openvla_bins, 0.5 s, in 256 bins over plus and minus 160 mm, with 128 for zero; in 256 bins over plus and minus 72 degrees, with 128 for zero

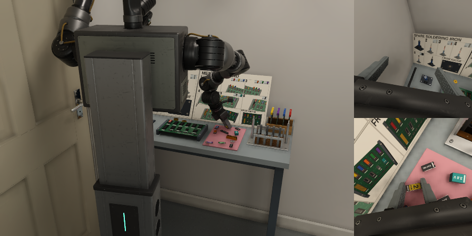R 280 38 1768, 50 70 51, 38 36 -86, 35. L -190 -407 1618, -16 25 96, 91 42 4, 110. Base. Camera 749, -1 -92 -39

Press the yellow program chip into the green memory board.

113 111 122 123 113 126 58 128 128 128 128 128 128 255 128 128 128
